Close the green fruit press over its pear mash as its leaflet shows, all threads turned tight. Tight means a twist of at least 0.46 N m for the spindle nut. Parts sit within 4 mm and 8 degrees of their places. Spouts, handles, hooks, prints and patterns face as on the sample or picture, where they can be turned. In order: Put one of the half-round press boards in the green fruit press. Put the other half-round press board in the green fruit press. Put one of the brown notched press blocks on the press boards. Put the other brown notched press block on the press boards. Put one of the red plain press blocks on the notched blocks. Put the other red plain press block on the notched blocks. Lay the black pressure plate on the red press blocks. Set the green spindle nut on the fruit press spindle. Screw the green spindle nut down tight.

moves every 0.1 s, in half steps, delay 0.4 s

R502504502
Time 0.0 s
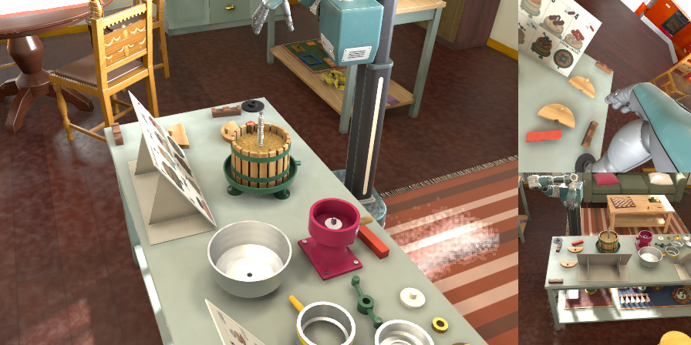C537 R515649650499600500403499478096t515488623i521606624m504606625r487607622l472604602e505603728

hold
R508500496500500500500i501500500r500489501l500498501
Ri502500500m501500500r500458494l502476507
Ri502500500m502500500r502437467l506446496
Rm502500500r503451448l507440468
Rl505463455
Rl501490466
Rl500500486
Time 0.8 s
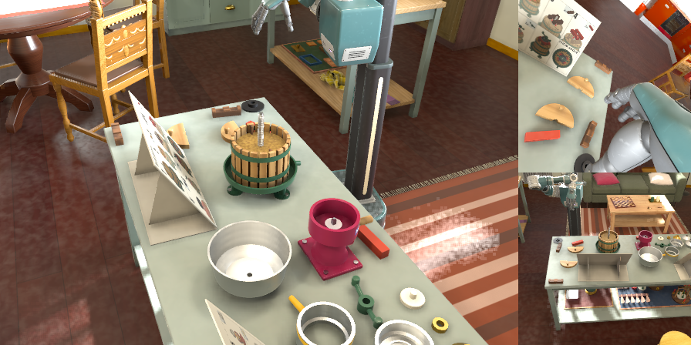C537 R515650650499600500403500478096t515488623i523605624m505606625r487575620l473588608e505603728

Ri500498501r500501495l500501494
R504502496500502500500t500506501i500491501m500494500
R502506496500508500500t500511501i500486501m500488500e490514508
R500514494500516500500t500512501i501488500m500488500r500500499e498502504
R496522492500526500500t500513500i501490500m500488500e504494496
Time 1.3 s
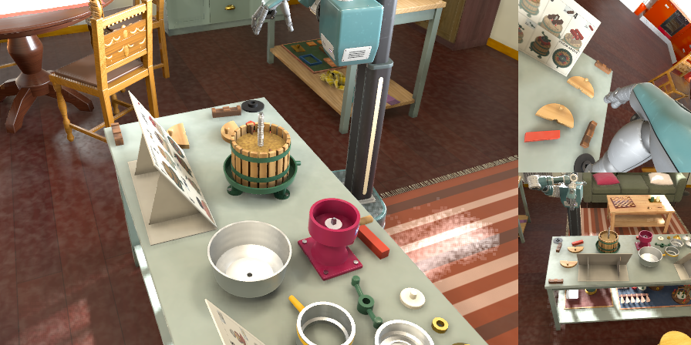C537 R515649650499600500402500478096t515488623i523605624m506606625r490540570l478538562e505603728

R492528490500532500500t500512500i500489500m500488500e508490488
R488532490500536500500t500513500i500489500m500488500e508492480
R488534490498538500500t500512500i500489500m500488500e510492474
R488536490500540500500t500511500i500488500m500488500e502502468
R488534488500540500500t500510500i500494500m500489500
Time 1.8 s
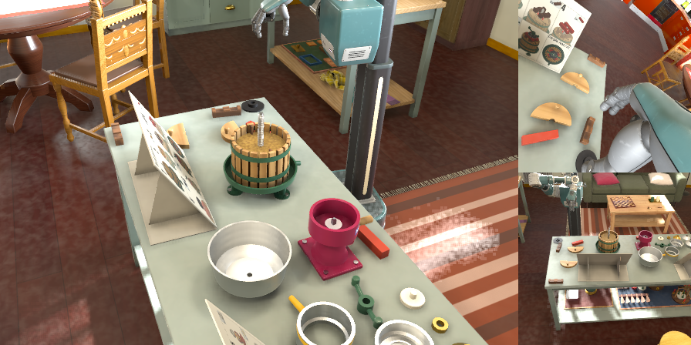C537 R513653650499600500400499491070t515504624i524587626m506590625r490540566l479539560e508600727

R486534490500540500500t500502500i500495500m500495500
R486536490498540500500t500503500i500498500m500497500
R488536490500540502500i500497499m500498499
R488534490500540502500t501510498i499495498m500494498r500500498l500501498
R488534490500540500500t500501500i500499500m500499500r500499500l501500500e464556464
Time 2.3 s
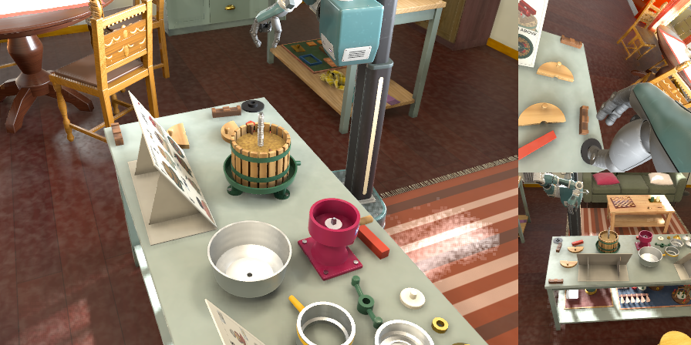C537 R509661647500600501403500525035t515521624i524572626m506571625r490540566l479539560e514594719

R488536490498540500500t500499500i500502501m500502501e450574467
R488538490498538500500r500500501l500500501e448580467
R488536490500538500500e452582469
R488536492500540500500e464572472
R488536492500540500500e474562472
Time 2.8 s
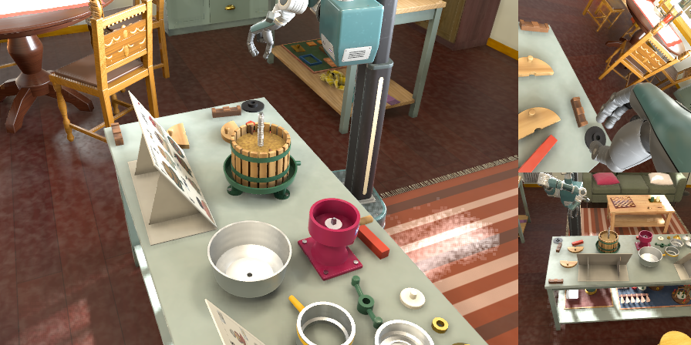C537 R504670645500600501418499557027t515526624i523568625m506568625r490540566l479539559e512599709

R488534492500540502500
R488536490498540500500e480558474
R486536490498540500500e480562474
R486536492500538500500e482562476
R488536492500538500500
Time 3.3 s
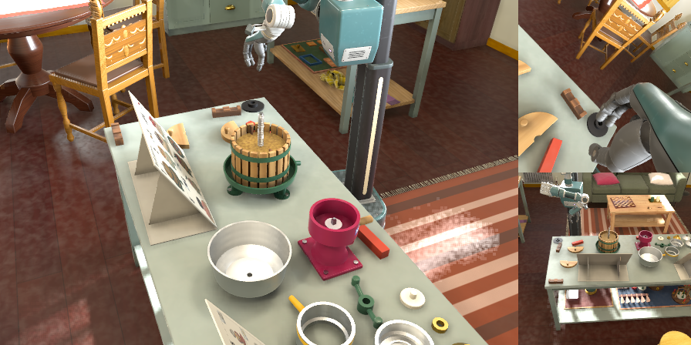C537 R499679643500600501443499582031t515524624i524569626m506570625r490540566l479539560e505612702

R488536494498540502500
R488536492498540502500
R488536492500540500500
R488536492500540500500
R488536494498538500500
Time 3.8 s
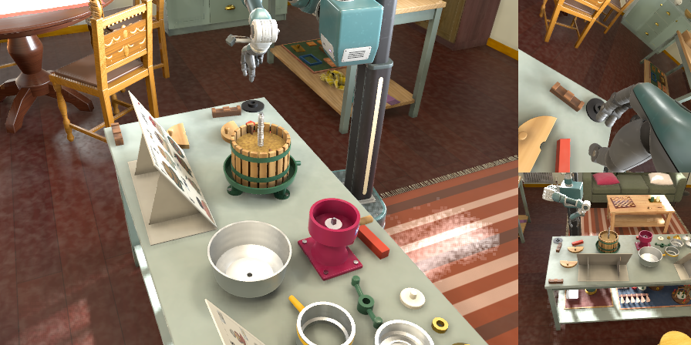C537 R495687641500600501471499596031t515524624i524569626m506570625r490540566l479539560e503622696

R488536494498538500500
R488536494500540500500
R488536494500540502500
R488538494500540502500
R486536494498538502500
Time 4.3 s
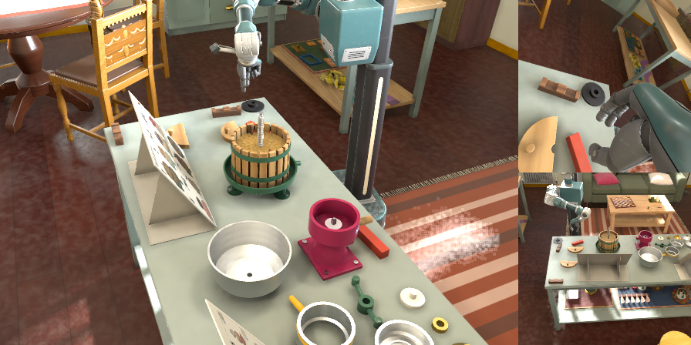C537 R490696639500600500509500600031t515523624i524569626m506570625r490540566l479539560e501630693

R488536494498538500500
R492538496500538500500
R496540498500536500500
R500538498500534500500e512574466
R504538498500532500500e514576466
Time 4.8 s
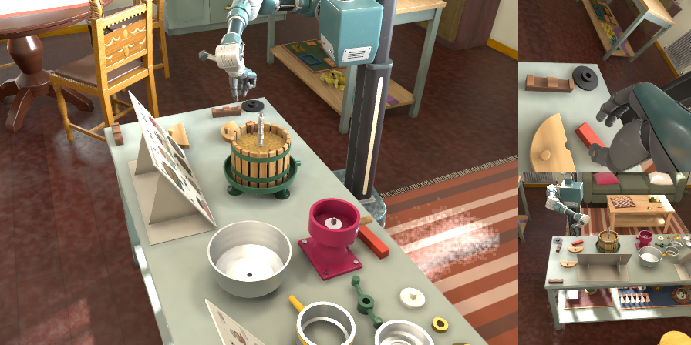C537 R485705637500600501543500590031t515523624i524569626m506570625r490540566l479539560e500639690

R508542498502532500500e523576460
R512540496500530500500e525570460
R516538496500528498500
R522538496500524498500
R524534492500520500500e539560448
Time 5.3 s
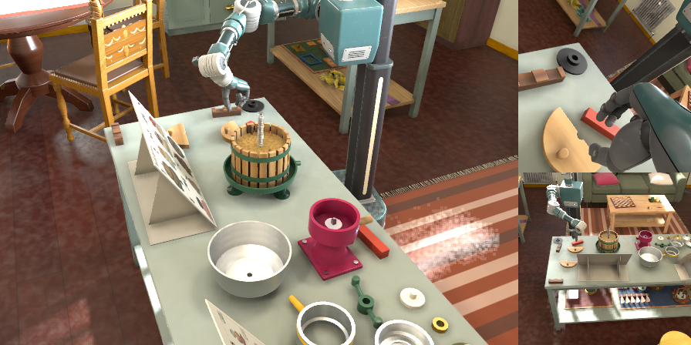C537 R481713635500600501569499573031t515523624i524569626m506570625r490540566l479539560e499650689

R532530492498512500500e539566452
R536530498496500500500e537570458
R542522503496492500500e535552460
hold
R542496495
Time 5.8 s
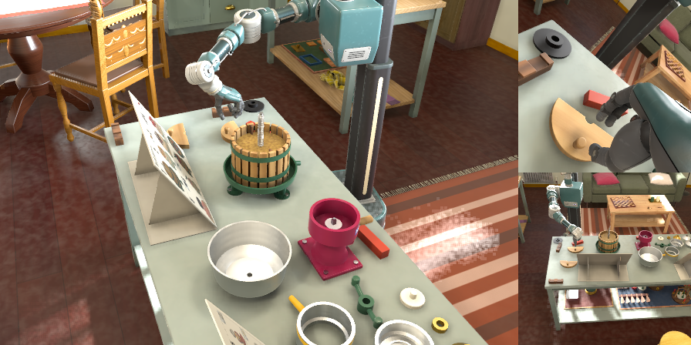C537 R476722633500600501589499546031t515523624i524569626m506570625r490540566l479539560e500660688

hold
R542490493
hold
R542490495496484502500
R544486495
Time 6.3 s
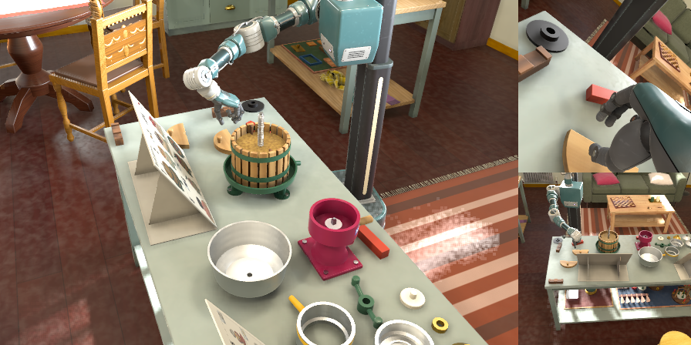C537 R476727634501600501592498538031t515523624i524569626m506570625r490540566l479539560e501670689

R544478497498484500500e527474454
R538470508498486500500e512468470
R524466528496494502500e494474502
R517472550496500500500
R507482576498506500500
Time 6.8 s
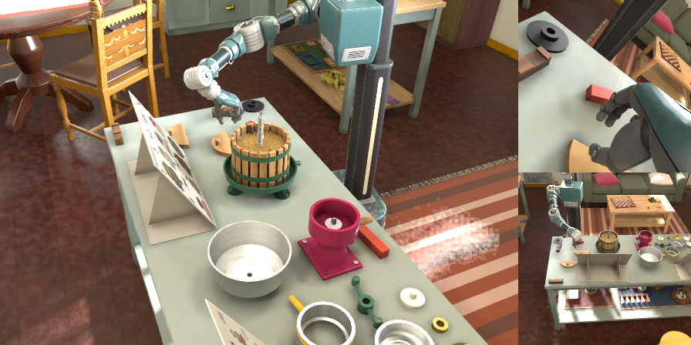C537 R476727633501600501592499539031t515523624i524569626m506570625r490540566l479539560e501670689

R499490594498510500500e473502568
R495494604498514500500e475494574
R491494604498516500500e483500568
R489494602500516500500e491510560
R487496602500516498500e497510556
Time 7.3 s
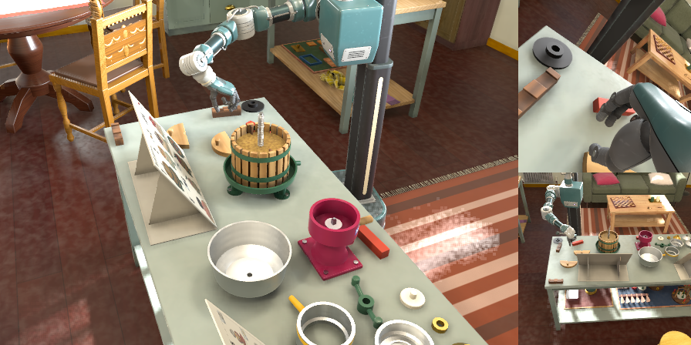C537 R471720646499600501596500529031t515523624i524569626m506570625r490540566l479539560e493663703

R487494600500518500500e497508548
R485492600498518500500
R485494600500518500500
R483494598500518500500
R485494590500516500500
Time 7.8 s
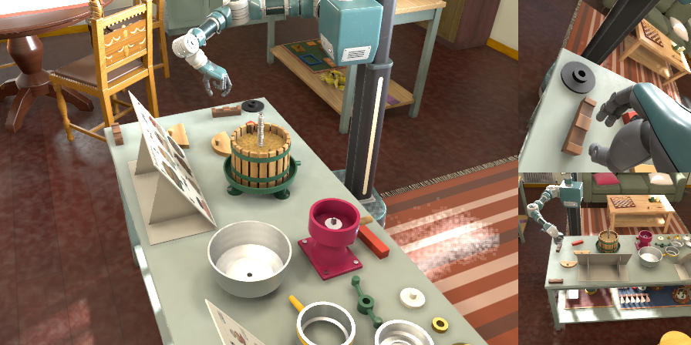C537 R462719673499600500600501508031t515523624i524569626m506570625r490540566l479539560e488660733

R489494578500512500500
R497496554500508500500
R504498528500504500500
R510500506
R514500496
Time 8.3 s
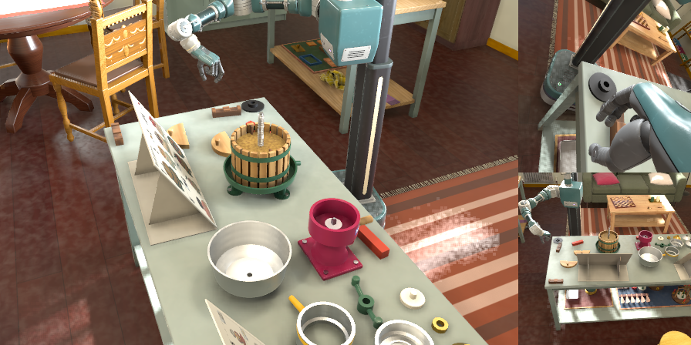C537 R454717699499600499599501487031t515523624i524569626m506570625r490540566l479539560e492659755

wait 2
B500500501
R518500490 B500499506
B499497515
B499495526
B499493537
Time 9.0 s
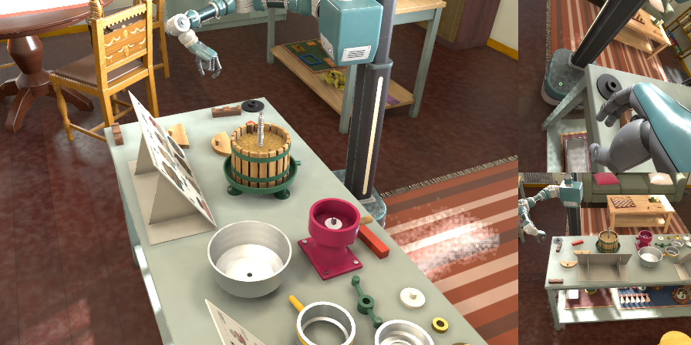C537 R452716706499600499598501481031t515523624i524569626m506570625r490540566l479539560e494658761

B499491547
B498489557
B498488564
B498487571
B498486576
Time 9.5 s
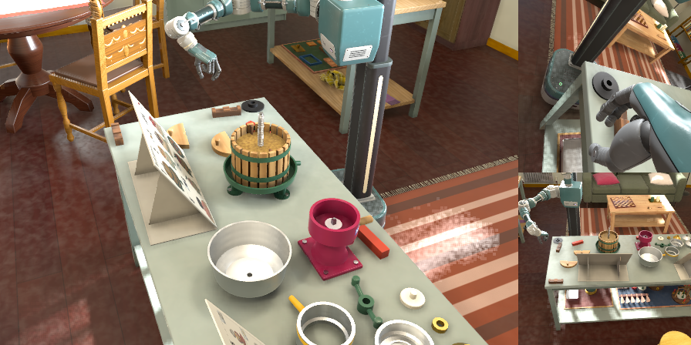C537 R452716699499600499599501488031t515523624i524569626m506570625r490540566l479539560e490658756

B497485580
R498506478 B498484584
R490508484504504500500 B498485587
R494502496 B499485587
B498484585
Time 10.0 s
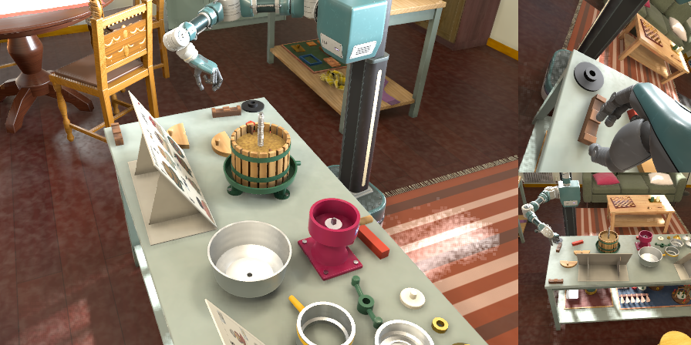C537 R456716674499600497599501513031t515523624i524569626m506570625r490540566l479539560e477658735

B498484582
R502500502 B497485579
B498486573
B498487567
B498489559
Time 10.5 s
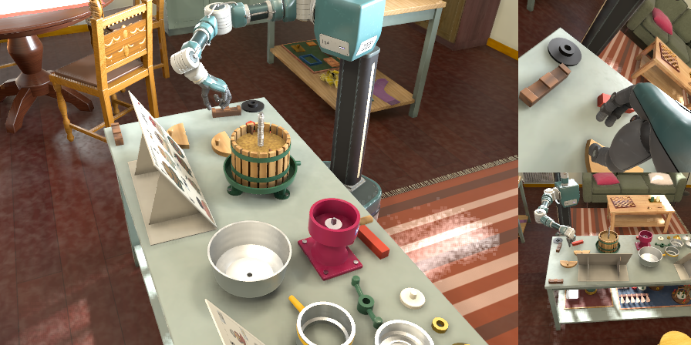C537 R466716638500600499591501541031t515523624i524569626m506570625r490540566l479539560e471659701

B498491551
B499493541
B499494531
B499496521
B499498510
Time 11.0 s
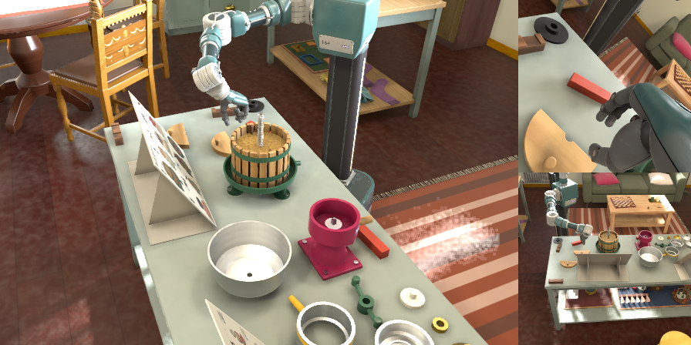C537 R483716614500600499578501562031t515523624i524569626m506570625r490540566l479539560e472659676

hold
hold
hold
hold
R504488504
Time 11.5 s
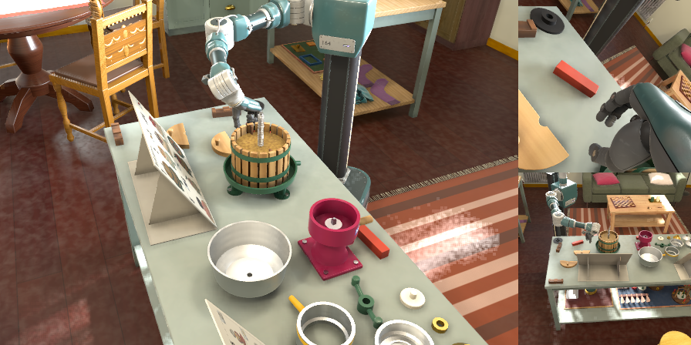C537 R492716605500600499572501570031t515523624i524569626m506570625r490540566l479539560e474659666

R498480506500502500500
R476488514500508500500
R448508521500514500500
R424528529500518500500
R414540533502520500500
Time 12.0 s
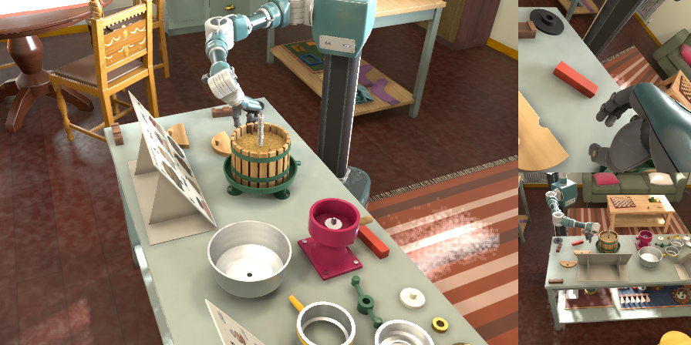C537 R492715606500600499572501570031t515523624i524569626m506570625r490540566l479539560e474658667

R420546533502520502500
R434544527502518502500
R460538519
R484530512500504500500
R502516506
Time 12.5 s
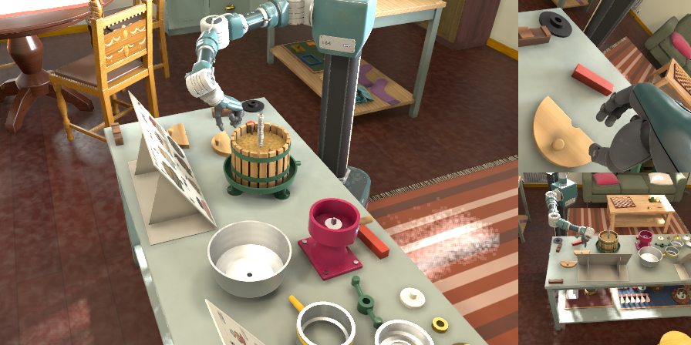C537 R475720611501600500581500559031t515523624i524569626m506570625r490540566l479539560e470660673

R506506504
hold
hold
hold
hold
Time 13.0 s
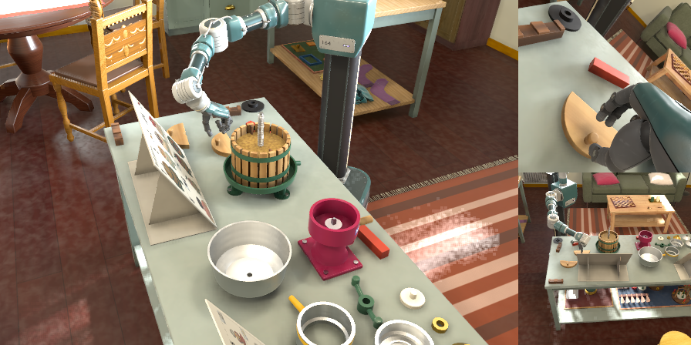C537 R467727614501600500584499553031t515523624i524569626m506570625r490540566l479539560e468663676

hold
R508500504
hold
R506500504
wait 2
R506506500
R506514498
R506526498500502502500
R506532502t500502500i500497500m500497500
R506530506i500498500m500499500
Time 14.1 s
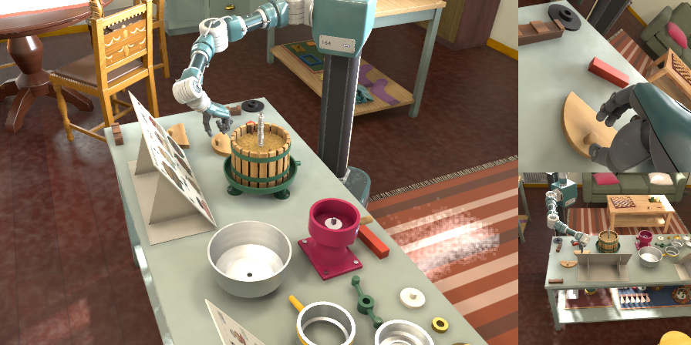C537 R467727614500600500584500554031t515523624i524569626m506570625r490540566l479539560e468663676

R506522506t500509499i500495499m500496499r500500498l500500498
R506510504t499500500i500499500m500499500r499500500l501500500
Rt500506499i500496499m500496499r500500499l501500499
Rt500499500i500501500m500499500r500500501l500500501
Rt500503500i500498500m500499500r500500499l500500499
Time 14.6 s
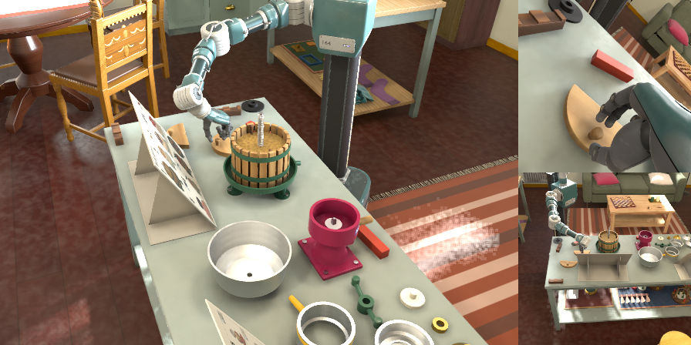C537 R467733613500600500585500553028t515525624i524567626m506568625r490540566l479539560e470666674

Rt500499501i500500501m500499501r500500501l500500501
Rt500502501i500496501m500496501
Rt500503500i500495500m500495500
Rt500505500i500493500m500494500
Rt500504500i500493500m500494500
Rt500499500i500498499m500495500
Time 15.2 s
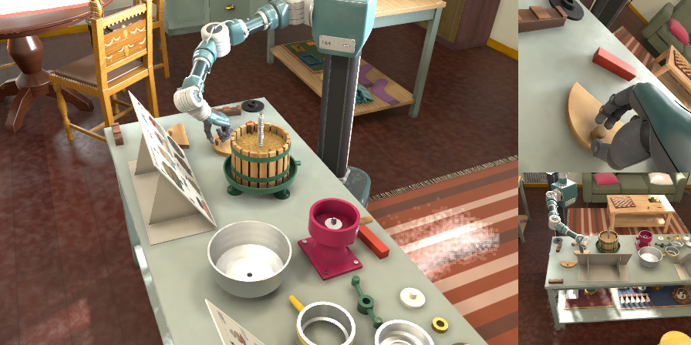C537 R467735613500600500585500553020t515530624i524564625m506565625r490540565l479539559e470667674

Rt500504499i499496499m500498499
Rt501513496i499494497m500496497r500500498l500500498
Rt502520493i498491497m500494496r500500497
Rt502516495i499492497m500495497r500500497l501500497
Rt502514496r500500497
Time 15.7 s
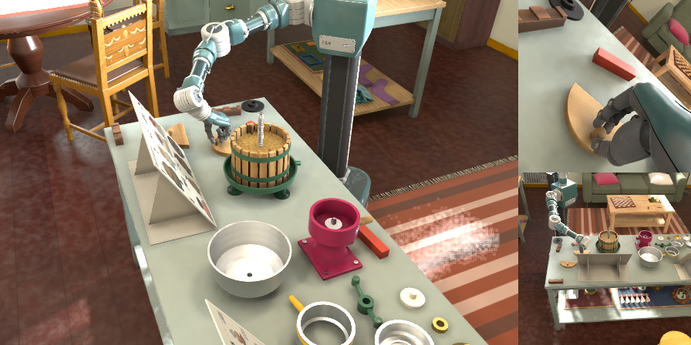C537 R467734613500600500585500553012t515531625i524558626m506558626r490540566l479539560e470667674

Rr500500497l501501497
Rr500500497
hold
Rr500500497l500500498
R506492506
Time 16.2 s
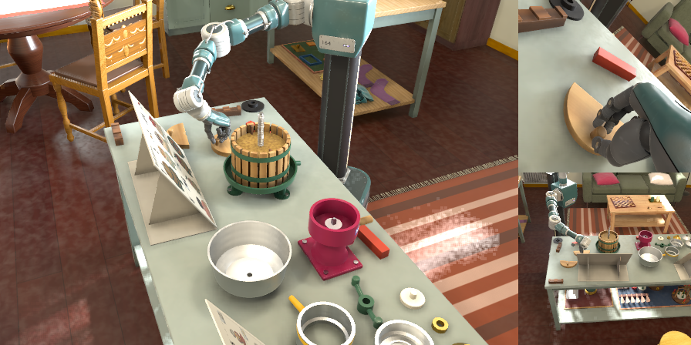C537 R467735613500600500585500553009t515533624i525557626m506558625r490540563l479539557e470667674

R506480506
R508464502500496500500r500501498l500501498
R512448498500488500500
R518440492500478500500t502515495m499493497
R524444488502470500500t502517495i497490497r499501499l500501499
R528452486502464500500t503518493i497489496m500492496
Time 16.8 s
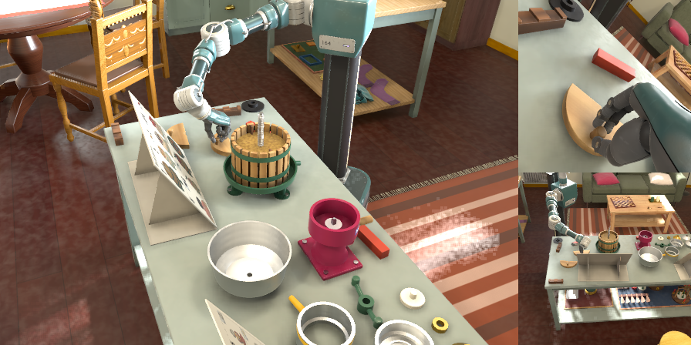C537 R467734613500600500585500553009t515534624i525557626m506558625r490540558l479540553e470666675

R528454486502462502500t503519493m500491496r500502499
R526454486502462502500i497488495e545474441
R528454486502464500500
R528456486502464500500
R528458488504462500500
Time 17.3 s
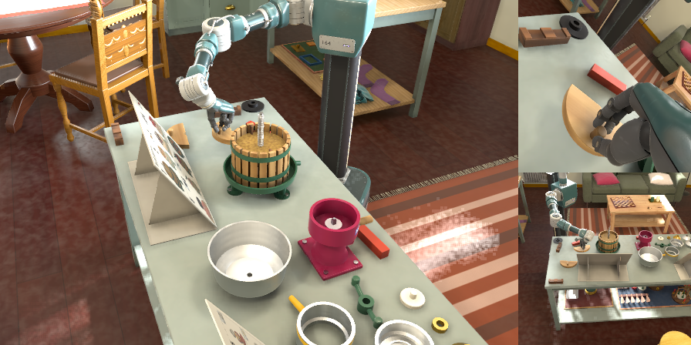C537 R470721611500600500575500566008t515534624i524558626m506558625r490541556l478542551e472660670

R524454486502462500500e561442445
R526452486502464500500e563448449
R526452486502464500500e563462453
R526452488504462500500e561472459
R524456488504462500500e558480463
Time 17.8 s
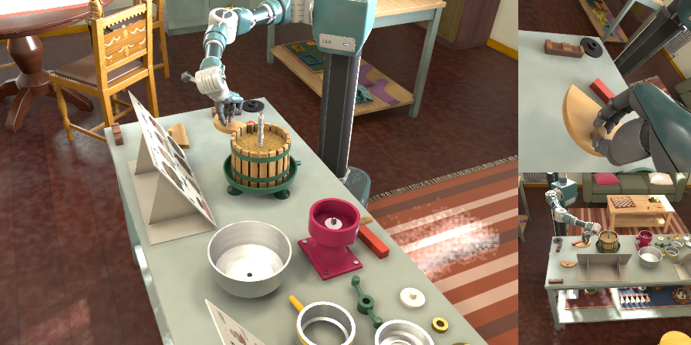C537 R476709606499600502546499589008t515535624i524558626m506558625r490543556l478542551e479648662

R526456488502464500500e554484465
R528456486502464500500e552490467
R528456486502464500500e548494471
R526458486504462498500e544500473
R526460486504462498500e542502475
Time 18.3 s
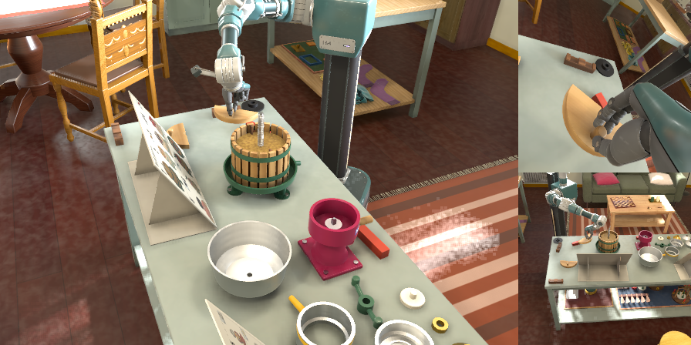C537 R482697601498600503515497599008t515535624i524558626m506558625r490543556l478542551e491631654

R526462486502462500500
R526466486502464500500
R526468486502464498500
R526472484504464498500
R526472484502462500500
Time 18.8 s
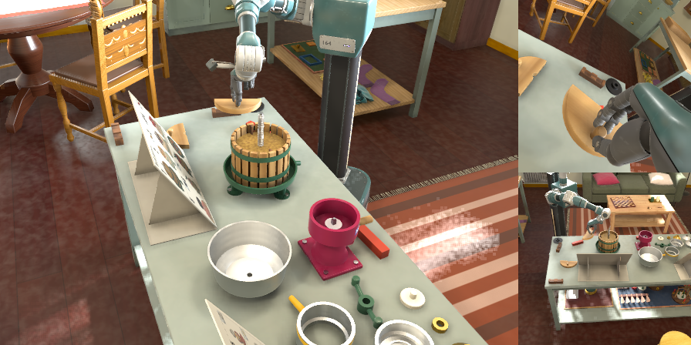C537 R487686597498600504482496598008t515535624i524558626m506558625r490543556l478542551e503620651

R528474486502462500500e506518488
R526472486502462498500e498520490
R524472486504464498500e498520490
R526472484504464498500
R528474484502462498500
